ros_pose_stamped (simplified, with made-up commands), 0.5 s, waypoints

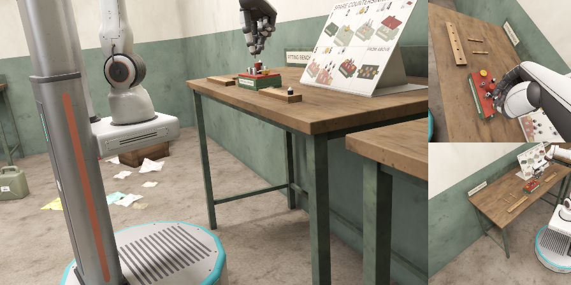R 467 -203 1003, -5 -3 -100, 90 42 -6, 2, tips 21 56 175, 33 86 177, 8 72 176, -15 61 79, -31 60 72. Base. Camera -375 -1227 1058, 50 82 -28, 83 -55 -11
pose: {position: {x: 0.4673, y: -0.2031, z: 1.0033}, orientation: {x: -0.537, y: -0.843, z: 0.026, w: 0.014}}
gripper: {position: 0.0019}
thumb: {thumb_x: 0.0211, thumb_y: 0.0561, thumb_z: 0.1753}
index: {index_x: 0.0335, index_y: 0.0863, index_z: 0.1772}
middle: {middle_x: 0.0083, middle_y: 0.0724, middle_z: 0.1759}
ring: {ring_x: -0.0146, ring_y: 0.0609, ring_z: 0.0795}
little: {little_x: -0.0311, little_y: 0.0595, little_z: 0.0723}
base: {forward: 0.0000, left: 0.0000, turn_left: 0.000}

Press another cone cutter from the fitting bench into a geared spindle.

pose: {position: {x: 0.4980, y: -0.1326, z: 0.9835}, orientation: {x: -0.449, y: -0.893, z: 0.026, w: 0.025}}
gripper: {position: 0.0000}
thumb: {thumb_x: 0.0221, thumb_y: 0.0623, thumb_z: 0.1734}
index: {index_x: 0.0324, index_y: 0.0805, index_z: 0.1754}
middle: {middle_x: 0.0083, middle_y: 0.0720, middle_z: 0.1758}
ring: {ring_x: -0.0150, ring_y: 0.0615, ring_z: 0.0791}
little: {little_x: -0.0302, little_y: 0.0588, little_z: 0.0722}
